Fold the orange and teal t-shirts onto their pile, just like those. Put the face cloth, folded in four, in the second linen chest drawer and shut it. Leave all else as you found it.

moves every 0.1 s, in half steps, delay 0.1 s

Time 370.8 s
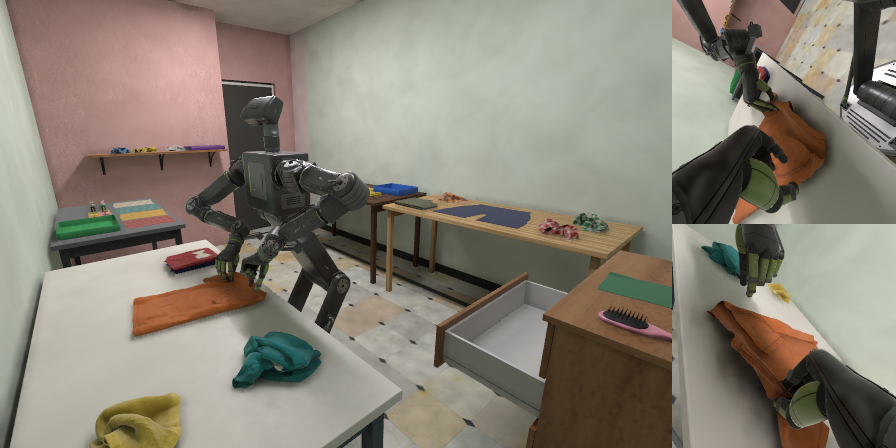C515 R392639558496597476483476405000t515538623i521549625m503545624r487547622l472549610e334582633 L427626513474594480561500421017t515476624i515431625m507457574r490459566l478460559e512539483

L484460495502500496500
L476456495
L461452491500500497500
L446452490502500496500
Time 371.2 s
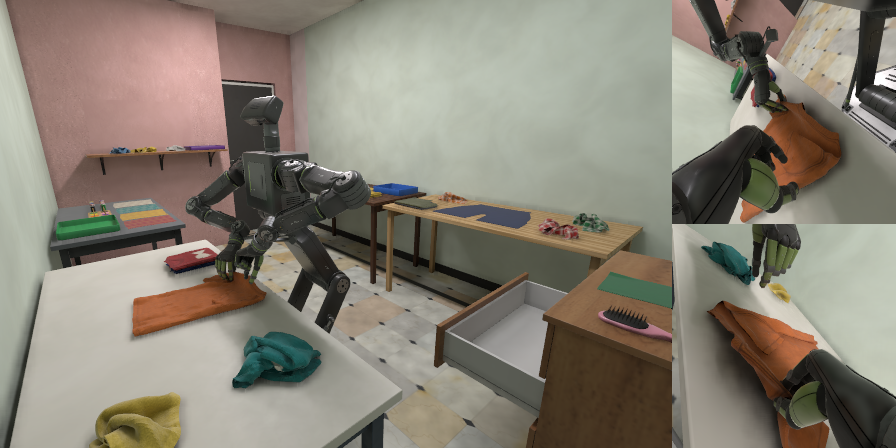C515 R392639558496597476483476405000t515538623i521549625m503545624r487547622l472549610e334582633 L424618512476595481561500420017t515476624i515431625m507457574r490459566l478460559e513538484

L430450489
L419450490502500499500
L410452492502500499500e414498457
L408460493500500497500
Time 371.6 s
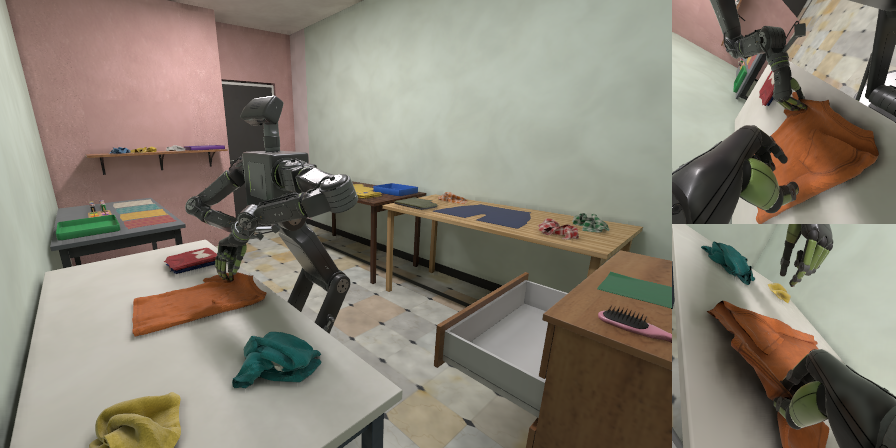C515 R392639558496597476483476405000t515538623i521549625m503545624r487547622l472549610e334582633 L409608509478596483560500420017t515476624i515431625m507457574r490459566l478460559e501539477

L408466493500500497500
L410474496
L417482499
L421488501500500500500
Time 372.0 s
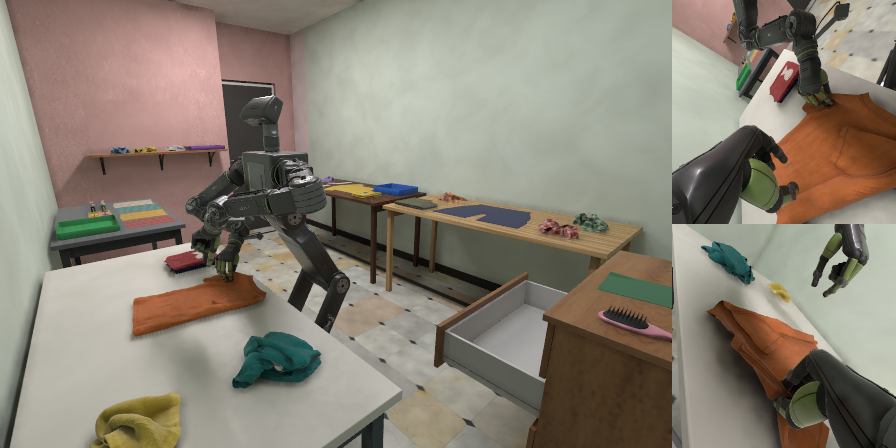C515 R392639557496597476483476405000t515538623i521549625m503545624r487547622l472549610e334582633 L389601507480597484560499420017t515476624i515431625m507457574r490459566l478460559e481538469

L422490502
L422490505
L423492507e422494502
L426494507
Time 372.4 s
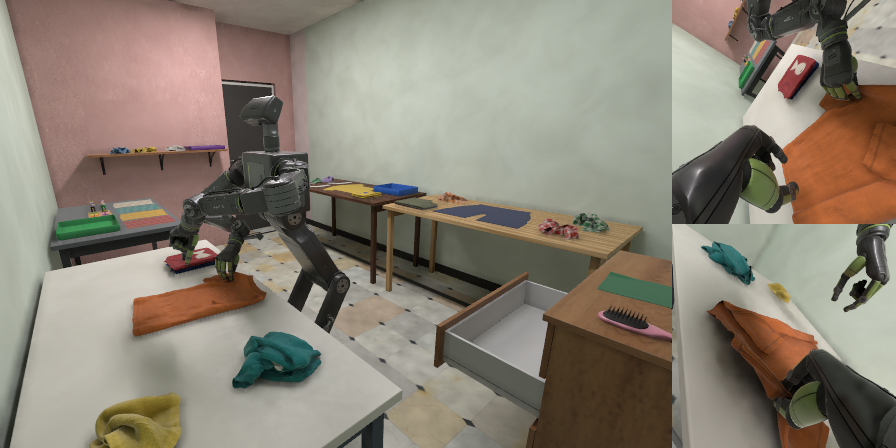C515 R392639558496597476483476405000t515538623i521549625m503545624r487547622l472549610e334582633 L372599507480597485560499420017t515476624i515431625m507457574r490459566l478460559e463539468

L428494506
L431494508
L437496509
L437496509
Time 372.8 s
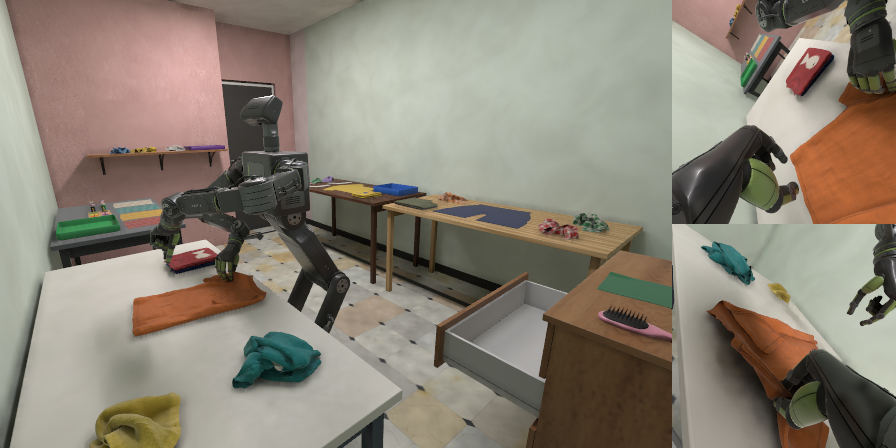C515 R392639558496597476483476405000t515538623i521549625m503545624r487547622l472549610e334582633 L356598509480597484560499420017t515476624i515431625m507457574r490459566l478460559e448538470

L441496508
L450496507
L472498506
L492498503
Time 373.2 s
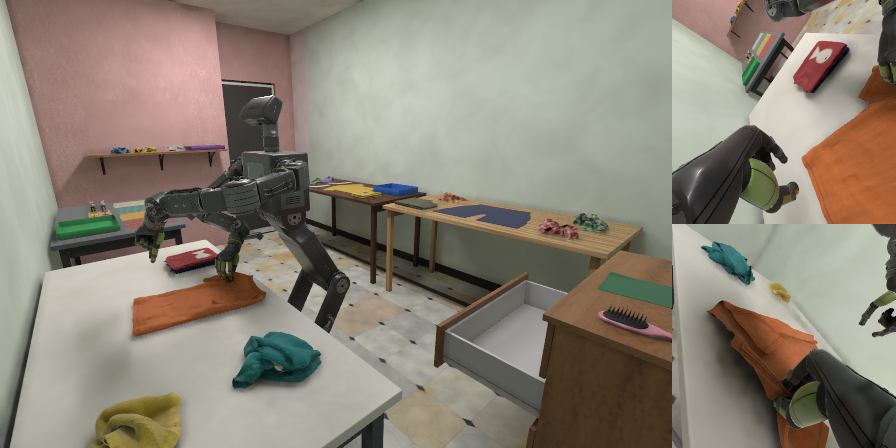C515 R392639558496597476483476405000t515538623i521549625m503545624r487547622l472549610e334582633 L343598510480597484560499420017t515476624i515431625m507457574r490459566l478460559e436540474

hold
L503496500
hold
hold
